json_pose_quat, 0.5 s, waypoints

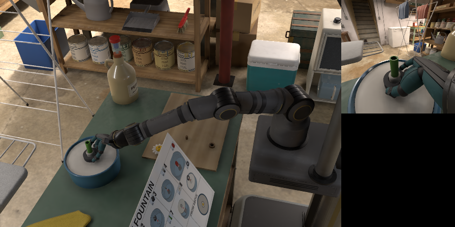R 736 265 82, 52 48 -70, 68 -73 1, 35, tips 13 8 104, 13 73 106, 6 38 52. Base. Camera 151 1020 1063, 25 -70 -67, -96 -28 -6
{"arm": {"position": [0.736, 0.265, 0.082], "rotation": [0.139, -0.857, -0.340, -0.361], "gripper": 0.035, "thumb": [0.013, 0.008, 0.104], "index": [0.013, 0.073, 0.106], "middle": [0.006, 0.038, 0.052]}, "base": [0.000, 0.000, 0.000]}

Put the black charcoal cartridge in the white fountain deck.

{"arm": {"position": [0.726, 0.257, 0.104], "rotation": [0.138, -0.858, -0.338, -0.361], "gripper": 0.041, "thumb": [0.013, 0.002, 0.104], "index": [0.012, 0.079, 0.106], "middle": [0.006, 0.038, 0.053]}}
